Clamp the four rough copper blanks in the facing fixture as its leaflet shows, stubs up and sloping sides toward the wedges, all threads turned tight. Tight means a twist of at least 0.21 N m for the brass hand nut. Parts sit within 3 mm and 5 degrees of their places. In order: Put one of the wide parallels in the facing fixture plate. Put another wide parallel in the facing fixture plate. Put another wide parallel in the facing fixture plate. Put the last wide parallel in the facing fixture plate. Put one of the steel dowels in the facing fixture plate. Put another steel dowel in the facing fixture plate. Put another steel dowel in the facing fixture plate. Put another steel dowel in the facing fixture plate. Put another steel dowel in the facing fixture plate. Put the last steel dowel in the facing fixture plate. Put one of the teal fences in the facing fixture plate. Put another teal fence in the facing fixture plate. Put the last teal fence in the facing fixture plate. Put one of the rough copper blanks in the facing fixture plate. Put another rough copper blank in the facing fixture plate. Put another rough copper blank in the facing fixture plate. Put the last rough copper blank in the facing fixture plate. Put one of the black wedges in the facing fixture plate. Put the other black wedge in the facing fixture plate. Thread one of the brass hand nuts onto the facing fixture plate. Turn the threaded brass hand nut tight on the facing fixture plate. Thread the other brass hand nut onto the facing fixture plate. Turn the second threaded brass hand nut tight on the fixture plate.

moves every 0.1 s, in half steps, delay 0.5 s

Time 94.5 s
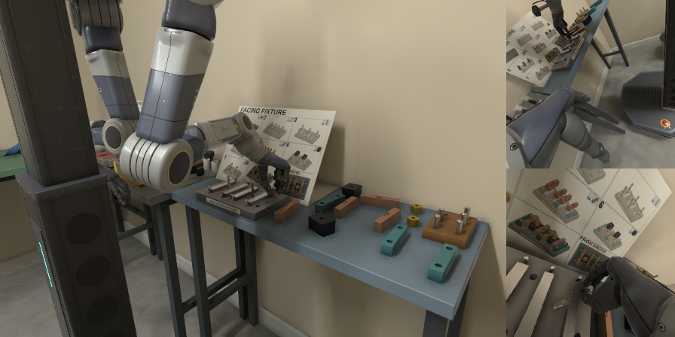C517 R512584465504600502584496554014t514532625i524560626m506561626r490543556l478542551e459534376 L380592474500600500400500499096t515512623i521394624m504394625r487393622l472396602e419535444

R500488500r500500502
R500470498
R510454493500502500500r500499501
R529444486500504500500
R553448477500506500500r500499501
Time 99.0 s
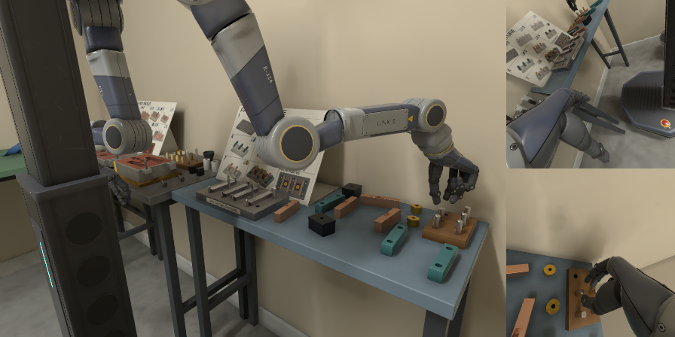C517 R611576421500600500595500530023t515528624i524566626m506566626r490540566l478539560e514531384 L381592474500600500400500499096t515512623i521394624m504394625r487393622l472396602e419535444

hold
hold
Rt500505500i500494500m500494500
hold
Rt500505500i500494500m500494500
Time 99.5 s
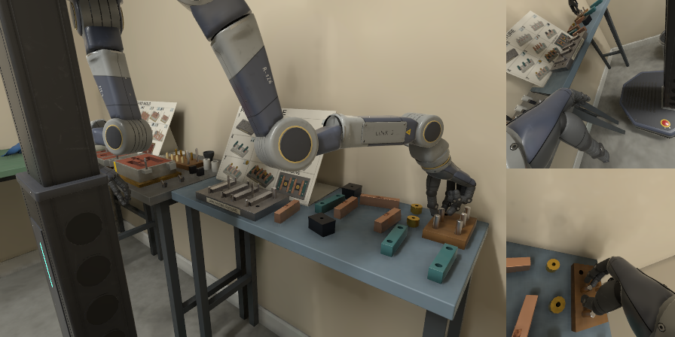C517 R610584421500600500595500530023t515528624i524566626m506566626r490540566l478539560e513531385 L381592474500600500400500499096t515512623i521394624m504394625r487393622l472396602e419535444

Rt500505500i500494500m500494500
Rt500504500i500494500m500494500
Rt500505500i499493500m500494500
Rt500501499i499496499m500498499
R498500500500502500500t500506498m500497498r500500499l500500499
Rt501510496i499496498m500496497r500500497l501500497
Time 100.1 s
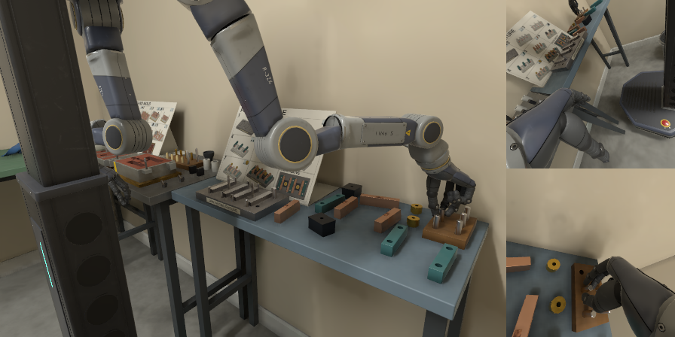C517 R610584421500600500595500530012t515533624i524560626m506560626r490540566l478539560e513531385 L381592474500600500400500499096t515512623i521394624m504394625r487393622l472396602e419535444

Rt501509497i499498498m500497498
Ri499497499r500500497
Rt500506498r500500497l500500498
Ri499495498m500496498l500500498
Rt500506498i499495498r500500497l500500498
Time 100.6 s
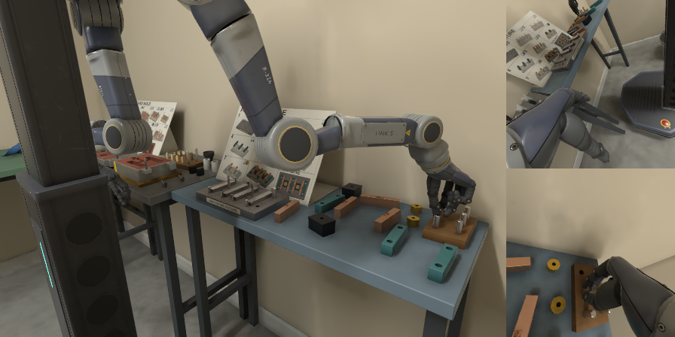C517 R610584421500600500596500529005t515535625i524555626m506555626r490540566l478539559e513531385 L381592474500600500400500499096t515512623i521394624m504394625r487393622l472396602e419535444

Rt500507498r500500497l500501498
R498492498l500501498
R496480498r499501498l500501498
R496466500t501508498l500501498
R498454500r500501498
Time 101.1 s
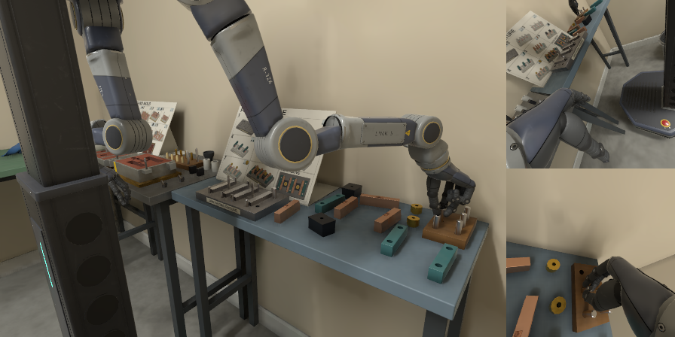C517 R610584421500600500596500529004t515537624i524555626m506556625r491540561l479540555e513531385 L381592474500600500400500499096t515512623i521394624m504394625r487393622l472396602e419535444

R494442502500498500500
R484428503e501500490
R461430510500496500500r499501499
R431444516500494500500
R411464523500494500500
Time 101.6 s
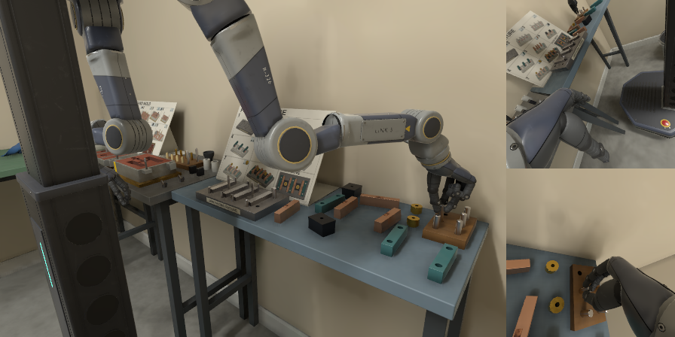C517 R610580421500600500596500529004t515537624i524555625m507555625r490541558l478541552e513531385 L381592474500600500400500499096t515512623i521394624m504394625r487393622l472396602e419535444

R401484525500494500500r500502499
R396496526500492502500
R396500528500492502500
R398500526500494502500
R398500526500494502500
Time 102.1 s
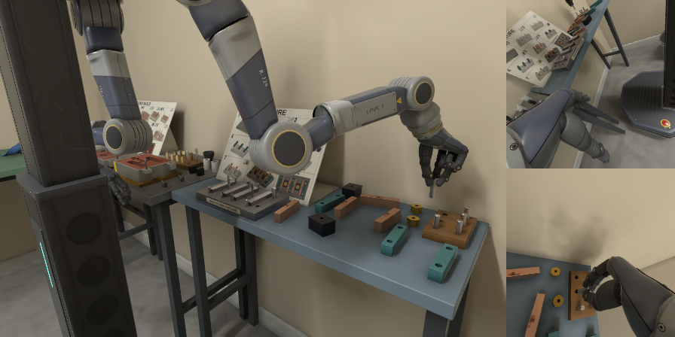C517 R602564423500600500595500532004t516537624i524555625m507556625r490542556l478541551e509533383 L381592474500600500400500499096t515512623i521394624m504394625r487393622l472396602e419535444

R396500526500494500500
R396500526500492500500
R398498526500492502500
R398500526500494502500
R399500524500494500500e417478487
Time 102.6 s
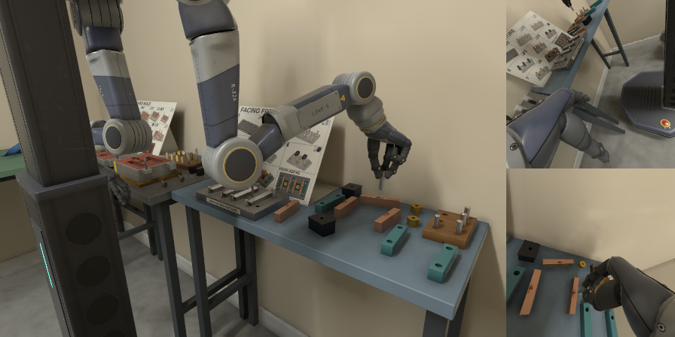C517 R574561431500600500593500538004t516537624i524555625m507556625r490543556l478541551e487538385 L381592474500600500400500499096t515512623i521394624m504394625r487393622l472396602e419535444

R399500524500494500500e421472484
R400500527500494502500e429470478
R398500526500492502500
R399500524500494500500
R399502524500494500500
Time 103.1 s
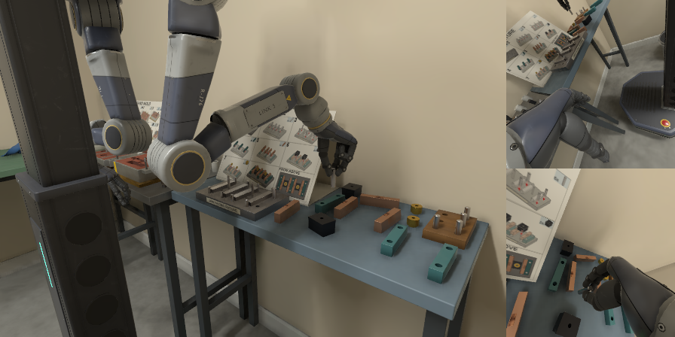C517 R546561438500600500590500543004t516537624i524555625m507556625r490543556l478541551e464536383 L380592474500600500400500499096t515512623i521394624m504394625r487393622l472396602e419535444

R406520525500494502500e468472462
R419544522500494502500e476476465
R441558515500494500500
R470556506
R492544500
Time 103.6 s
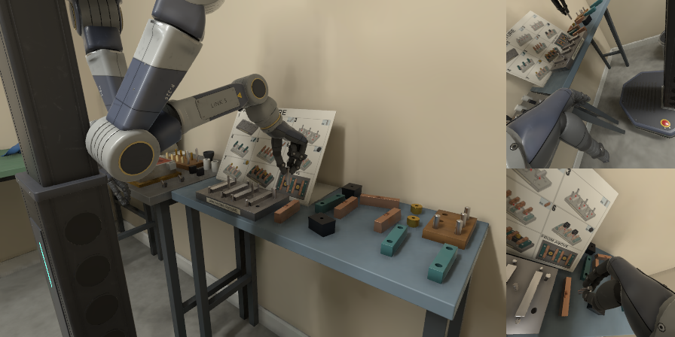C517 R518561446500600500587500549004t516537624i524555625m507556625r490543556l478541551e444527376 L380592474500600500400500499096t515512623i521394624m504394625r487393622l472396602e419535444

R500528498
R500514500
hold
R502502498
hold
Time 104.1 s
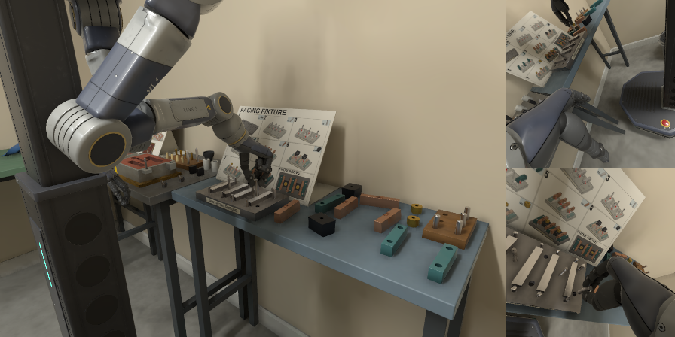C517 R499573451500600500585500553004t516537624i524555625m507556625r490543556l478541551e437521369 L380592474500600500400500499096t515512623i521394624m504394625r487393622l472396602e419535444

R500500498
hold
hold
hold
hold
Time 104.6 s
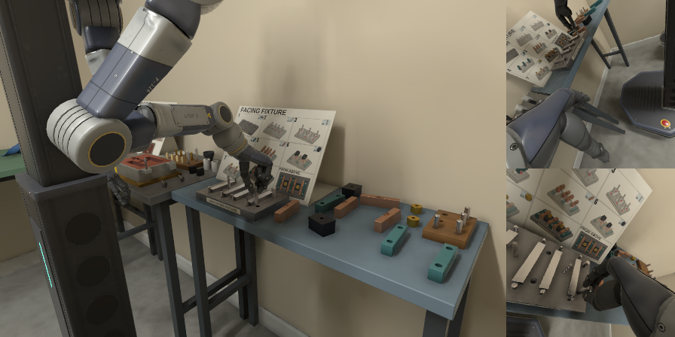C517 R499577451500600500585500553003t516537624i524555625m507556625r490543556l478541551e437521369 L380592474500600500400500499096t515512623i521394624m504394625r487393622l472396602e419535444

hold
hold
hold
R502500498
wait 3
R502504500498500502500
R504508500496500502500
R504506500498500502500
R502504500
R500506500
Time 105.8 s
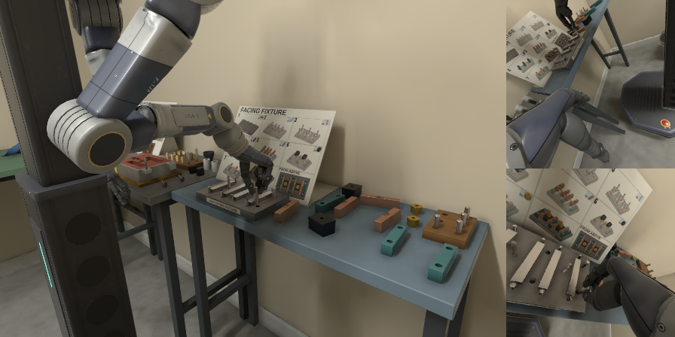C517 R499577451500600500585500553003t516537624i524555625m507556625r490543556l478541551e437521369 L380592474500600500400500499096t515512623i521394624m504394625r487393622l472396602e419535444

R500506498
R500506498
hold
R500502500
hold
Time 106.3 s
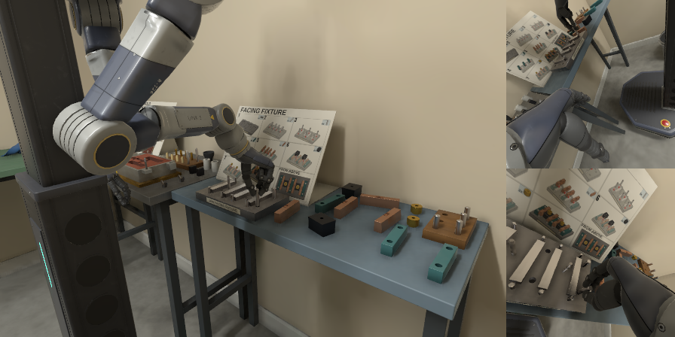C517 R500579451498600498585502553003t516537624i524555625m507556625r490543556l478541551e438522370 L380592474500600500400500499096t515512623i521394624m504394625r487393622l472396602e419535444

hold
hold
R500506498
R500510498
R500512498
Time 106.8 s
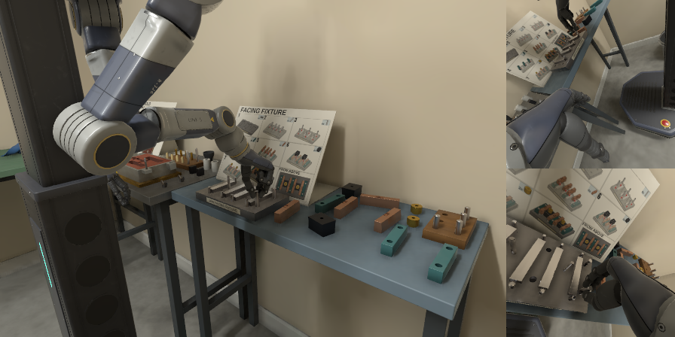C517 R499580451498600498585502553004t516537624i524555625m507555625r490543556l478541551e439522370 L380592474500600500400500499096t515512623i521394624m504394625r487393622l472396602e419535444

R500514498
R500510500
R500504500
R500502498
hold
hold
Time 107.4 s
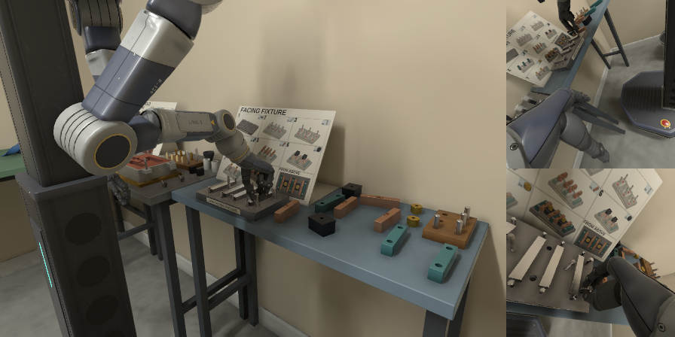C517 R500582451498600498585502553004t516537624i524555625m507556625r490543556l478541551e439522370 L380592474500600500400500499096t515512623i521394624m504394625r487393622l472396602e419535444

hold
Rt500504499i500498500m500498500
Rt500501500i500499500m500499500
Rt500498500i500501500m500501500
Rt500497500i500503500m500503500
